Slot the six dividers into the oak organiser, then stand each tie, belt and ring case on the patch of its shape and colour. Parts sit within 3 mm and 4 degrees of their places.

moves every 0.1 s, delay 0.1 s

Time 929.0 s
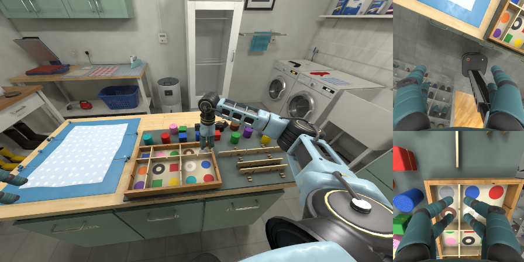C541 R518617359499600499512499401017t519483631i519517631m481518631r481483631e583569319 L400562270500600500589500545112t519566631i519434631m481434631r481566631e382534201 E474541

R585500509
R585500509
R584500508
R582501508
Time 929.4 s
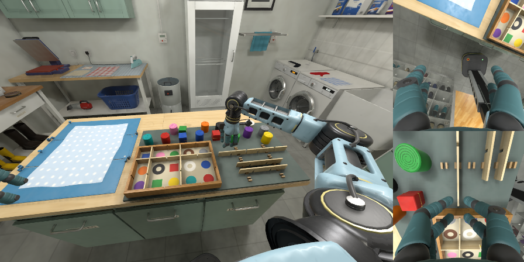C541 R544617362499600499512499401017t519483631i519517631m481518631r481483631e599564309 L400562270500600500589500545112t519566631i519434631m481434631r481566631e381534201 E474541

R579503508501500499500
R571506507
R561509506
R547513504
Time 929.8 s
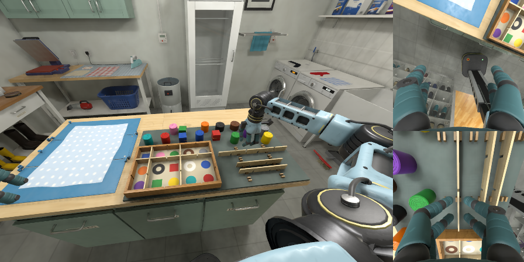C541 R567619365499600499512500401017t519483631i519517631m481518631r481483631e607559300 L400562270500600500589500545112t519566631i519434631m481434631r481566631e381534201 E474541

R533514503
R519511501
hold
hold
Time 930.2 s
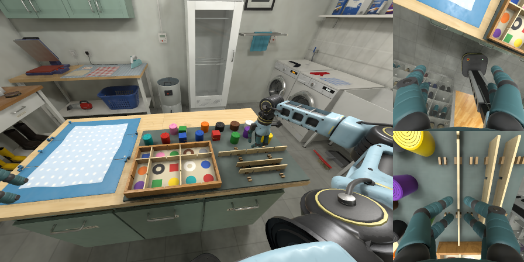C541 R575623366500600500512500401017t519483631i519517631m481518631r481483631e609558298 L400562270500600500589500545112t519566631i519434631m481434631r481566631e381534201 E474541

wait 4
R499499498
R498499498
hold
hold
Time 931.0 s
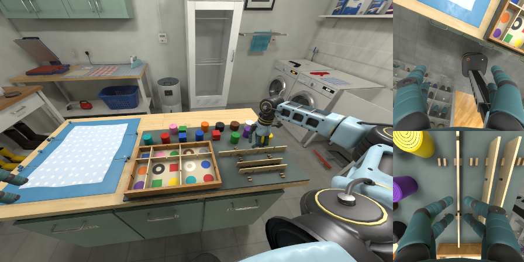C541 R575623366500600500512500401017t519483631i519517631m481518631r481483631e609558298 L400562270500600500589500545112t519566631i519434631m481434631r481566631e381534201 E474541

hold
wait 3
R500506499
R500513500
R500521500
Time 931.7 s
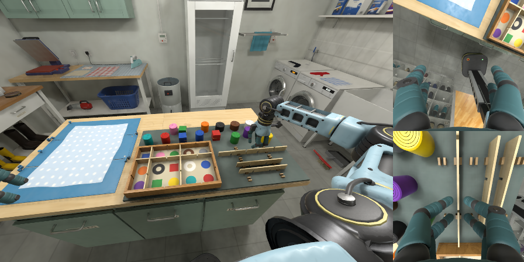C541 R575624366500600500512500401017t519483631i519517631m481518631r481483631e609558298 L400562270500600500589500545112t519566631i519434631m481434631r481566631e381534201 E474541

R500524500
R500523499
R500521499
R500517498
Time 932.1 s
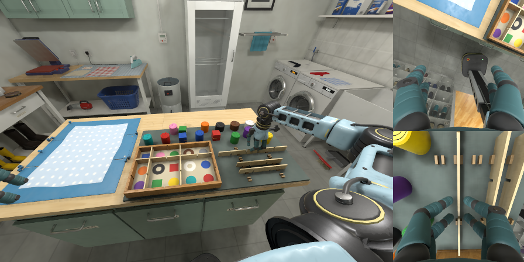C541 R575631366500600499512499401017t519483631i519517631m481518631r481483631e608560299 L400562270500600500589500545112t519566631i519434631m481434631r481566631e381534201 E474541

R500514499
hold
hold
hold
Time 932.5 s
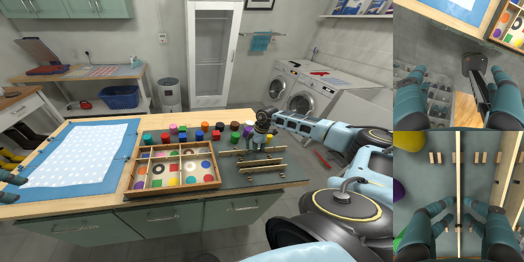C541 R575635366500600500512500401017t519483631i519517631m481518631r481483631e607561300 L400562270500600500589500545112t519566631i519434631m481434631r481566631e381534201 E474541

hold
hold
Rt500506500i500496500m500494500r500505500
hold
Rt500506500i500496500m500494500r500505500
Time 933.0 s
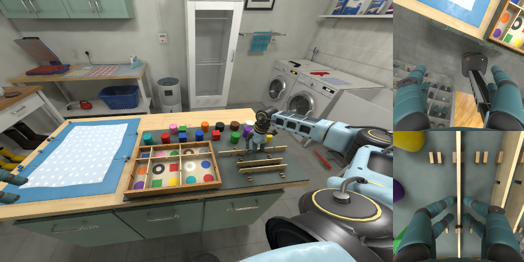C541 R575635366500600500512500401011t519487632i519515631m481514631r481486631e607561300 L400562270500600500589500545112t519566631i519434631m481434631r481566631e381534201 E474541

Rt500506500i500496500m500494500r500505500
Rt500506500i500496500m500494500r500505500
Rt500506499i500496500m500494499r500505500
Rt500501499i500496500m500499499r500505500
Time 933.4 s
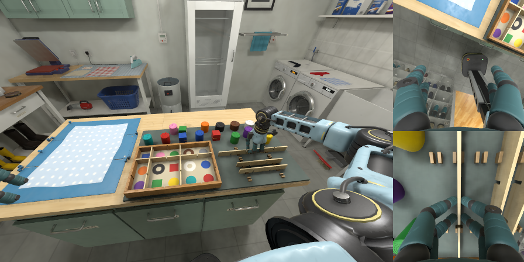C541 R575635366500600500512500401002t519492632i519511631m481510632r481491631e607561300 L400562270500600500589500545112t519566631i519434631m481434631r481566631e381534201 E474541

Rt500502499i500499500m500497499r500503500
Rt500512494i500485492m500482491r500515492
Rt500522488i500471482m500468480r500528481
Rt500528481i500462471m500460469r500537470
Rt500527482i500464473m500461470r500535472
R500495498t500526483i500464473
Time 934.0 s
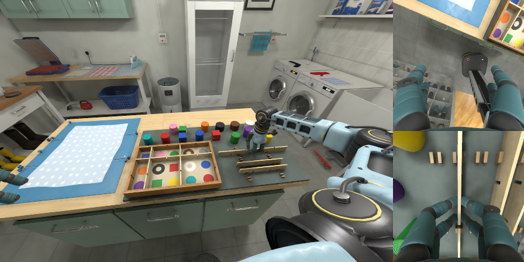C541 R575636366500600500512500401000t519495630i519509630m481508631r481494630e607561300 L400562270500600500589500545112t519566631i519434631m481434631r481566631e381534201 E474541

R500487498
R499476498
R498465498
R491457496
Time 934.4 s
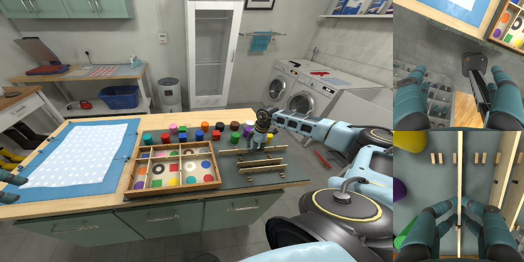C541 R575631366500600500512500401000t519495630i519509630m481508631r481494630e608559299 L400562270500600500589500545112t519566631i519434631m481434631r481566631e381534201 E474541

R479454492
R462458486
R445466480
R432476476
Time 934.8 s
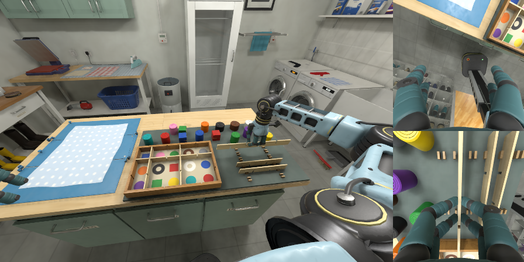C541 R568618364500600500512500401000t519495630i519509630m481508631r481494630e608558299 L400562270500600500589500545112t519566631i519434631m481434631r481566631e381534201 E474541

R425485474e481512524
R421491473e476514528
R420496472
R420498471
